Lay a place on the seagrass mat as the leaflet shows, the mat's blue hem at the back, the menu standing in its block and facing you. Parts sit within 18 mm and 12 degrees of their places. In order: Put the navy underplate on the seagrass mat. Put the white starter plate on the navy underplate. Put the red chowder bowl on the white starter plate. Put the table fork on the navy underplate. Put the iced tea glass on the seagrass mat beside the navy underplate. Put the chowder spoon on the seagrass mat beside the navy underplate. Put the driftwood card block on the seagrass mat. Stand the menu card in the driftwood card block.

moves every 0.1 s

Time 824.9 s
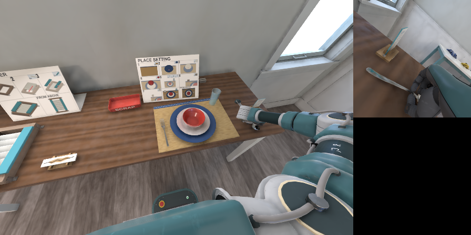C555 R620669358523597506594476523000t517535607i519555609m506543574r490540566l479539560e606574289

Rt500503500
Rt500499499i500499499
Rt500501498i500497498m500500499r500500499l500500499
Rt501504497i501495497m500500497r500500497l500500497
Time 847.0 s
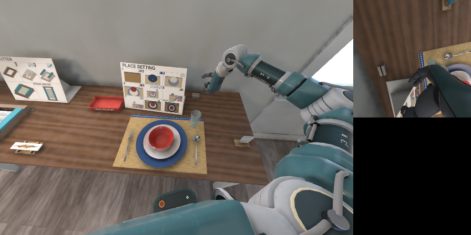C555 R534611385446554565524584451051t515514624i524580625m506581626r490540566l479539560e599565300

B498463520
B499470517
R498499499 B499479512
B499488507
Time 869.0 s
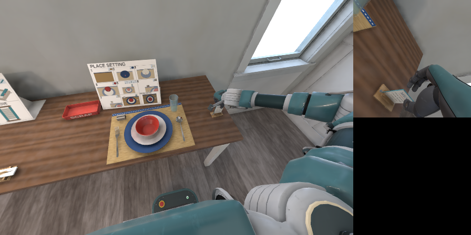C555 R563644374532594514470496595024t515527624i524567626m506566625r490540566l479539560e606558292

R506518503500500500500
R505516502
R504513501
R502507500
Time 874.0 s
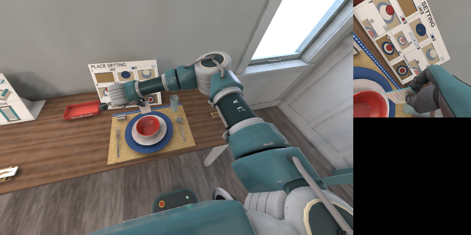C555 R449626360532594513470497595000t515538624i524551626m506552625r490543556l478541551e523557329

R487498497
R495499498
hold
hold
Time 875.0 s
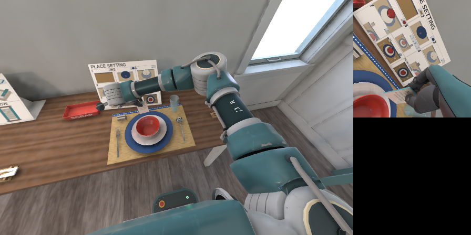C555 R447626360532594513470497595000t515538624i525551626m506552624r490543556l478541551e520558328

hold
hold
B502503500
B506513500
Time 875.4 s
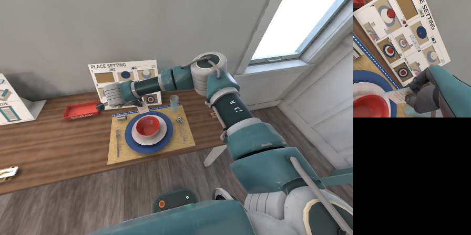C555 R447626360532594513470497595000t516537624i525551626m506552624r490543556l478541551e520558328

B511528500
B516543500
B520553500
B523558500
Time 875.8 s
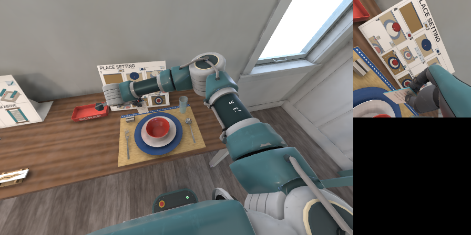C555 R446626360532594513470497595000t516537624i525551626m506552624r490543556l478541551e522558328

B523558500
B521553500
B517543500
B511530500
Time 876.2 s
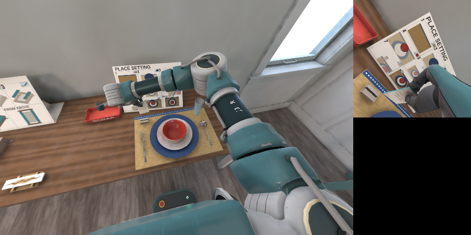C555 R448626359532594513470497595000t516537624i525551626m506552624r490543556l478541551e523557327

B505515500
hold
hold
hold
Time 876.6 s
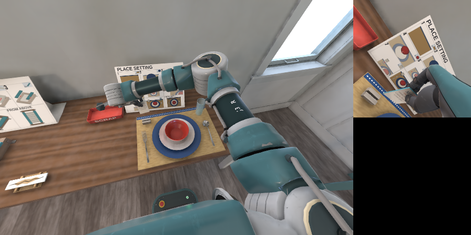C555 R447625360532594513470497595000t516537624i525551626m506552624r490543556l478541551e520557328

hold
hold
hold
hold
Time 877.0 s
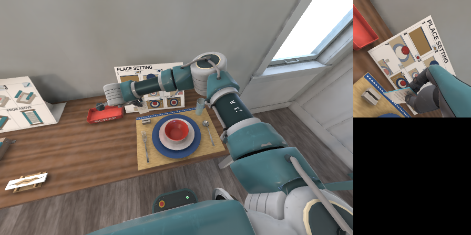C555 R447626360532594513470497595000t516537624i525551626m506552624r490543556l478541551e520558328

hold
R498508497502503501500
R496517496504505502500
R495526496505505503500
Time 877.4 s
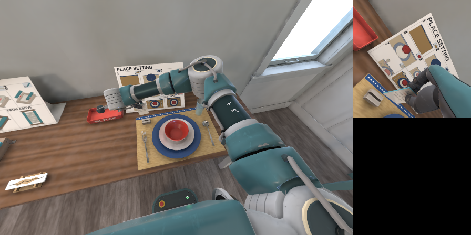C555 R446630359531594515475493596000t516537624i525551626m506552624r490543556l478541551e518560328

R496529497505505502500
R498530497
R499527498502502501500
R500520499
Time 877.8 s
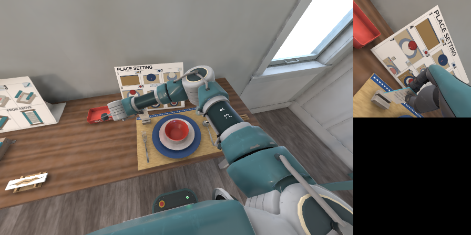C555 R446642359530594517479489597000t516537624i525551626m506552624r490543556l478541551e515567326

R500514499t503511496i497493497m499496498
R499506499
hold
hold
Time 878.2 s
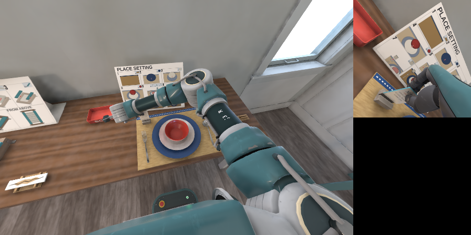C555 R445644359529594517479489597000t516538624i524551626m506552624r490543556l478541551e514569326

hold
hold
hold
R500499498
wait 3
R501500499
R501501501500499500500
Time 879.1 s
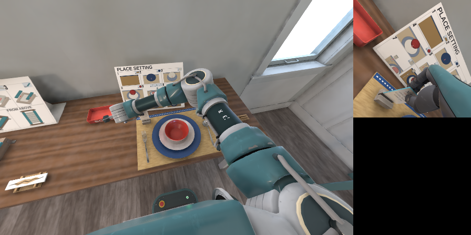C555 R446644358529594517479489597000t516538624i524551626m506552624r490543556l478541551e515569326

R501502501
R501502500500499500500
R500502499
R500503499
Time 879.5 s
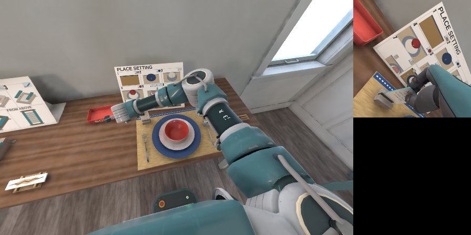C555 R446645359529594517478489597000t516538624i524551626m506552624r490543556l478541551e515569326

R500504499
R500505499
R500505499
R500504499
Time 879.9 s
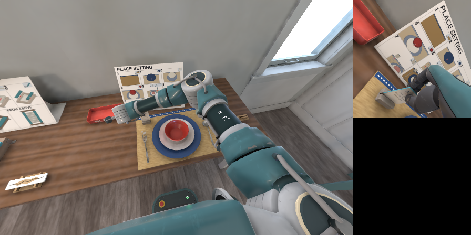C555 R446647359529594517478489597000t516538624i524551626m506552624r490543556l478541551e515570326

R499504499
R499504499
R499505499t502511497i498494498
R500504499
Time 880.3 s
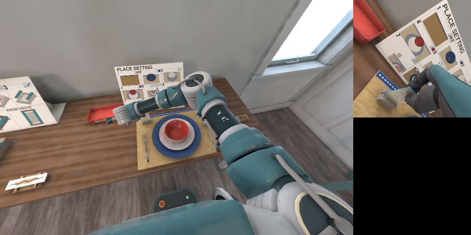C555 R446649359529594517478489597000t516538624i524551626m506552624r490543556l478541551e514571325

R500504498
R500504498
R500505499
R499505499
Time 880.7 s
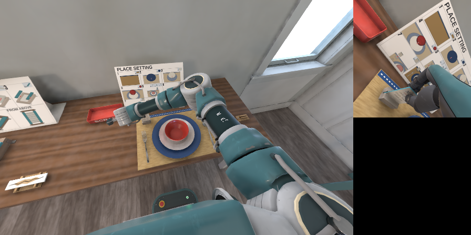C555 R446651359529594518478489597000t515538624i524551626m506552624r490543556l478541551e514573325

R499505499
R500499499
hold
R500499499
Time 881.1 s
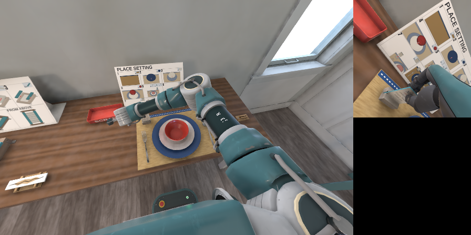C555 R446651359529594518478489597000t515538624i524551626m506552624r490543556l478541551e514573325

hold
hold
hold
Rt501508497i499495498m500498499
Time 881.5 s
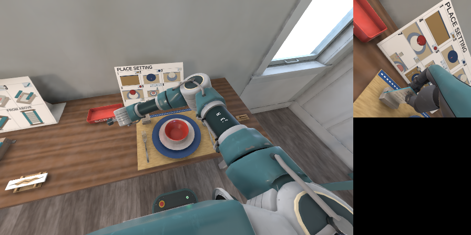C555 R446651359529594517478489597000t515538624i524551626m506552624r490543556l478541551e514573325

Rt500502500i500499500m500499500
Rt500499500i500501500m500501500
Rt500499500i500501500m500501500
Rt500498500i500502500m500502500
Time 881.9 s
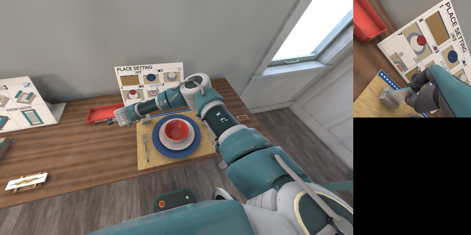C555 R446651359529594517478489597001t515536624i524552626m506553625r490543556l478541551e514573325

Rt500498500i500503500m500503500
Rt500494500i499508500m500506500r500499502l500499502
Rt500493500i500514501m500509500r500498504
Rt500495500i500509500r500497505l501498505
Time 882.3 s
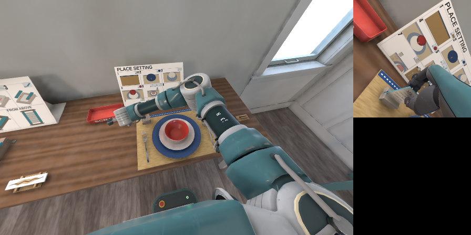C555 R446651359529594517478489597013t515531624i523560626m506559625r490542558l478541553e514573325

Ri500504499r500499506l501499503
Ri500500499r500500504
Rr500501503l500500502
R499497498r500500502
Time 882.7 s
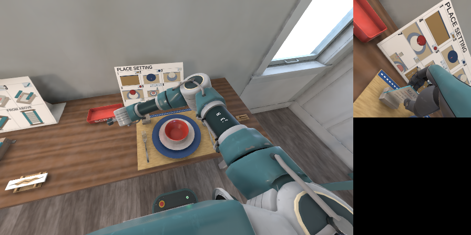C555 R446651359529594517478489597020t515529624i524564625m506564625r490541563l479539556e514573325

R496488497r500500502
R493477495l500500502
R491469494r500499501
R494466491r500499501
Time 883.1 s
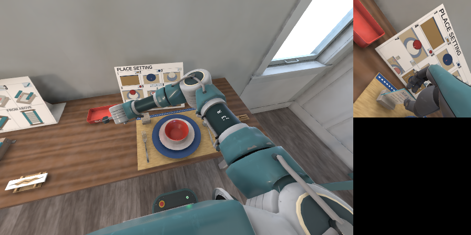C555 R444644358529594518478489597020t515529624i524564626m506564625r490541565l478539559e513568326

R504464487l501500501
R514463483
R522462481
R524463480
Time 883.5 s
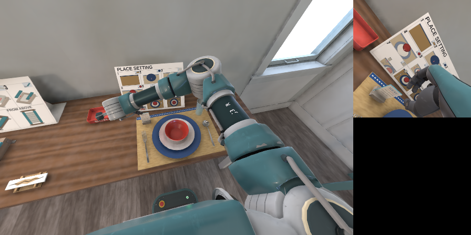C555 R448629352529594518477489597020t515529624i524564626m506564625r490540566l479539559e519559328

R523466481
R520471483e519485502
R514479488e513490501
R508487492e509497501
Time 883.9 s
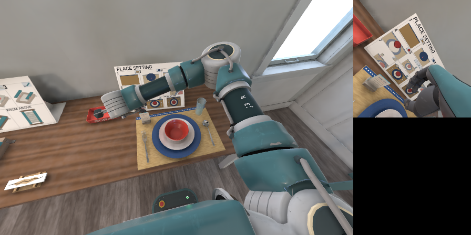C555 R456617346529594518477489597020t515529624i524564626m506564625r490540566l479539559e527551329

Re502497500
hold
R499500499
hold
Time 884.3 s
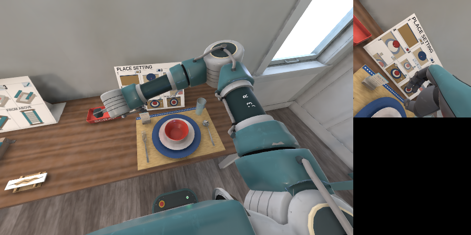C555 R457615345529594518478489597020t515529624i524564626m506564625r490540566l479539559e528551329

hold
hold
hold
hold
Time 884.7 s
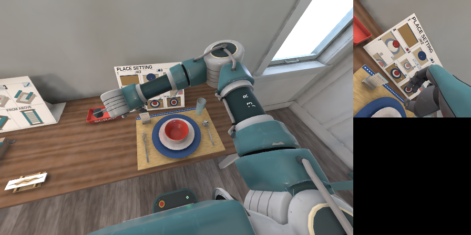C555 R457615345529594517478489597020t515529624i524564626m506564625r490540566l479539559e528551329

hold
hold
hold
hold
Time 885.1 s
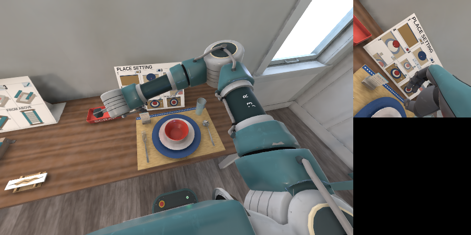C555 R457615345529594517478489597020t515529624i524564626m506564625r490540566l479539559e528551329

done
